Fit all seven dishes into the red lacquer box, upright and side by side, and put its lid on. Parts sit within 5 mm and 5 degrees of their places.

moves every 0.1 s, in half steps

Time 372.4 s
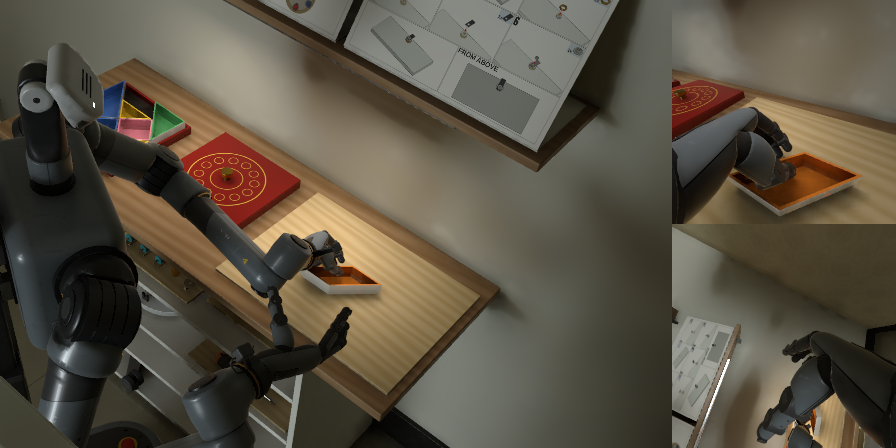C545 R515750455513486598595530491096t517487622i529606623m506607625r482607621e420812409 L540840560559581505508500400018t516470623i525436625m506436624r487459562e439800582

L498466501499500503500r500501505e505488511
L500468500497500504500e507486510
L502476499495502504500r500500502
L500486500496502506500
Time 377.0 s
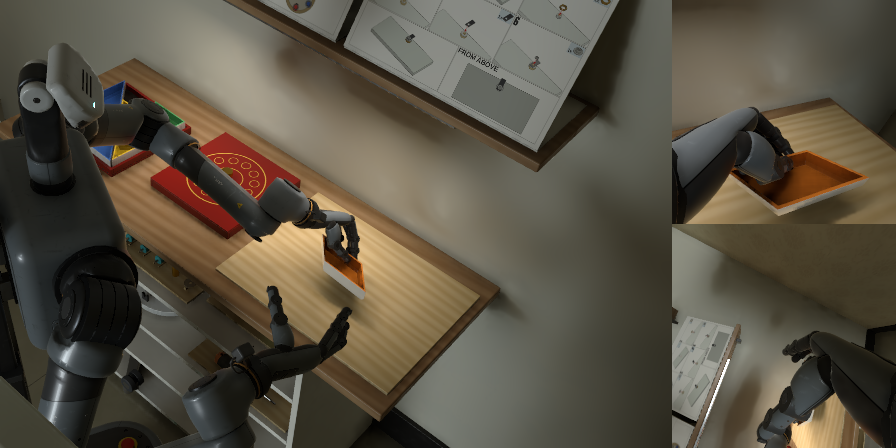C545 R515750455513487598595530491096t517487622i529606623m506607625r482607621e420812409 L545832559541583463435498424000t516461622i524448624m506447624r487458557e430787603

hold
hold
hold
L500504500499500498500
L500510500498500496500
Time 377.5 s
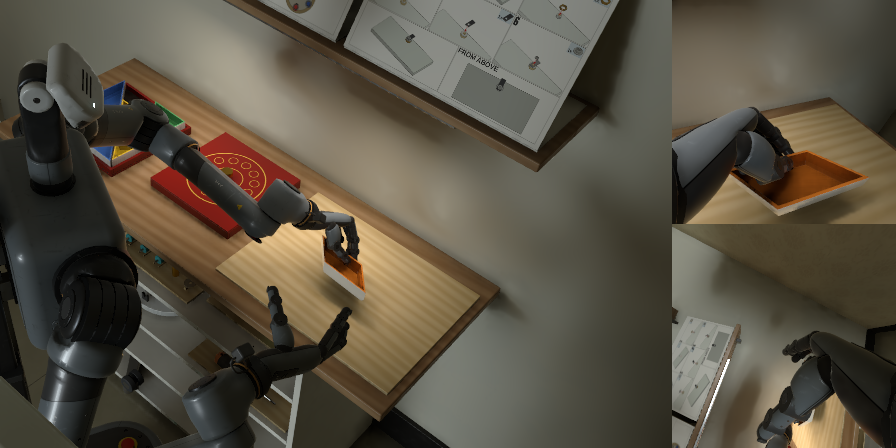C545 R515750455513487598595530491096t517487622i529606623m506607625r482607621e420812409 L545833559542583462435498424000t516461622i524448624m506447624r487458557e430787603

L498520501499498494500
L498530501498496492500
L498536501498496492500
L499534503498496492500
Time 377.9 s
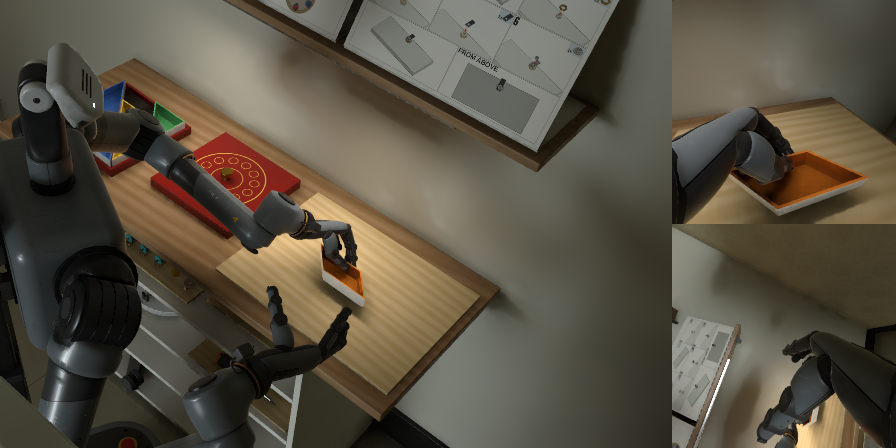C545 R515750455513487598595530491096t517487622i529606623m506607625r482607621e420812409 L545839559547580463437501423000t516461622i524448624m506447624r487458557e427792601

L498530501
L498522501e498506496
L500514500499500498500
L500506500
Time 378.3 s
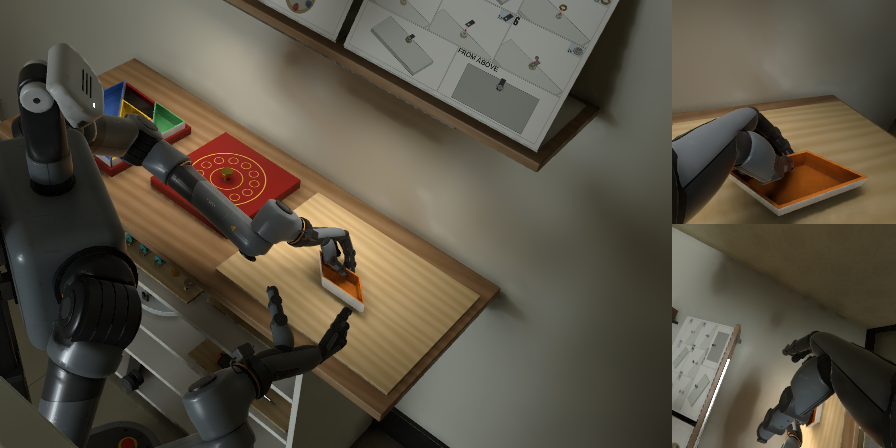C545 R515750455513487598595530491096t517487622i529606623m506607625r482607621e420812409 L545843559549579463437502422000t516461622i524448624m506448624r486458556e426794599

hold
hold
hold
L500498500t504480492i499511495m500509495
L500494500t501500500i500501500m500501500
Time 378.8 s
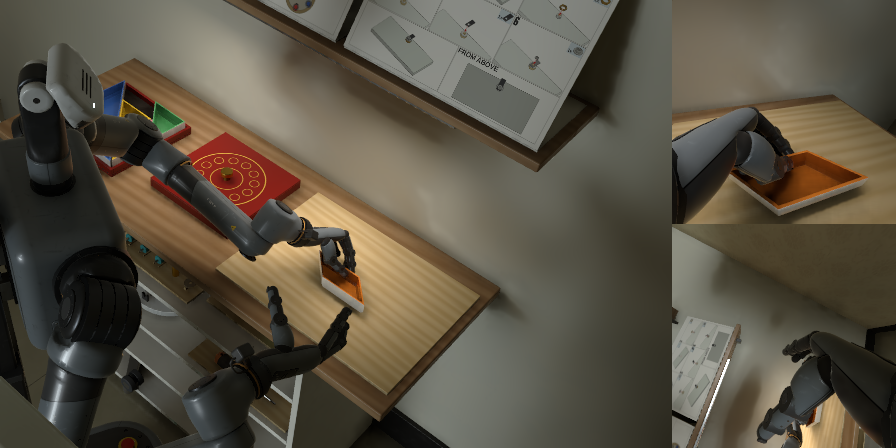C545 R515750455513486598595530491096t517487622i529606623m506607625r482607621e420812409 L545843559548579463437502422000t517462623i524447625m506447624r486458556e426794599

L500492500t500501500i500499500m500499500
Lt500501500i500499500m500499500
Lt500500499i500498499m500498499
Lt500501499i500497499m500497499
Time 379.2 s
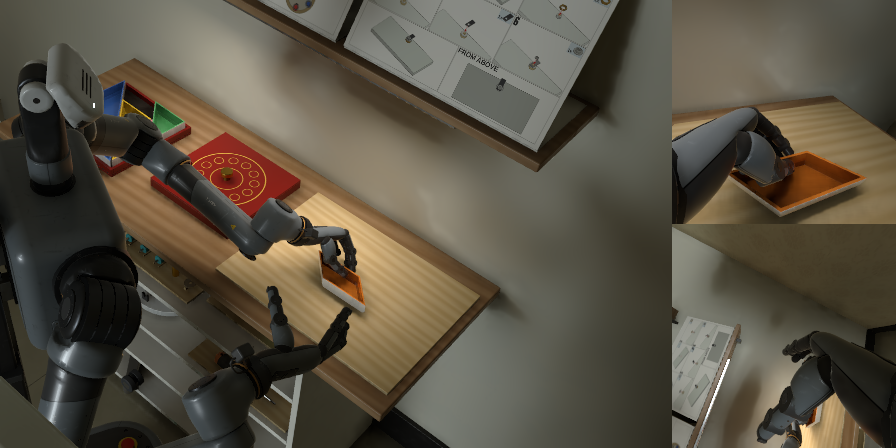C545 R515750455513486598595530491096t517487622i529606623m506607625r482607621e420812409 L545842559549579463437502422003t517464623i524445624m506445624r487458556e426794599

Lt500508500i501489500m500491500r500501504
L500498500i501489500m500491501r500501505
L500486500501500502500t500505501i501492501r500500506
L500470500i500498501r500501506
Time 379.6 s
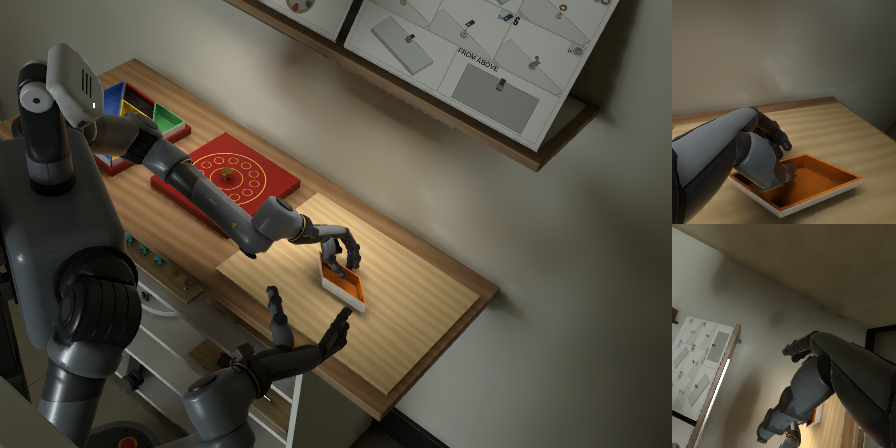C545 R515750455513486598595530491096t517487622i529606623m506607625r482607621e420812409 L545840559548579463437502422020t516472623i525434625m506436624r487459562e426794600

L500464500500502504500r500501505
L500468500502504508500
L499476498502504508500i500500499e514474511
L501486497502504508500
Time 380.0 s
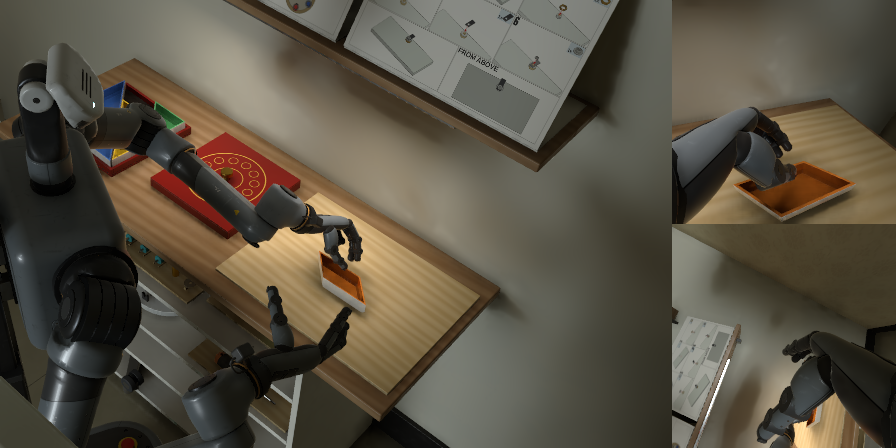C545 R515750455513486598595530491096t517487622i529606623m506607625r482607621e420812409 L545834559543582462435499424019t516471624i525435625m506436624r487460566e428789602

L500496500501502506500
L500502500500502504500
hold
hold
hold
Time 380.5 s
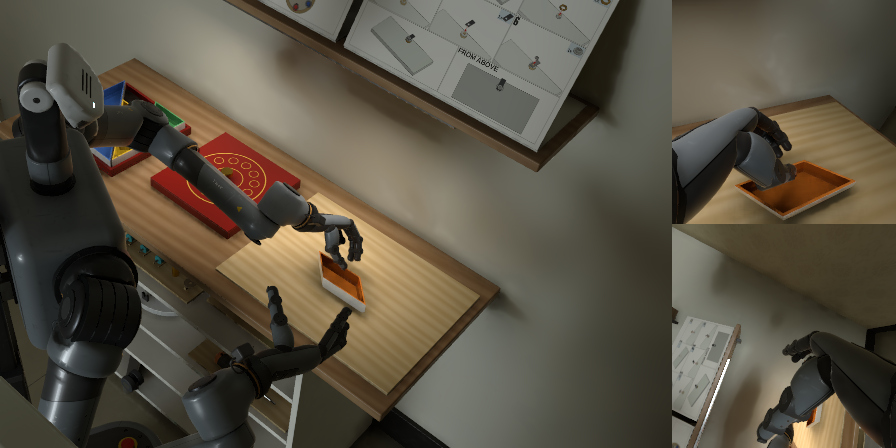C545 R515750455513486598595530491096t517487622i529606623m506607625r482607621e420812409 L545834559541583462434498424020t516471624i525435624m506436624r487460566e429788602

L500504500
L500510500
L499522498500498500500
L499528498502496499500
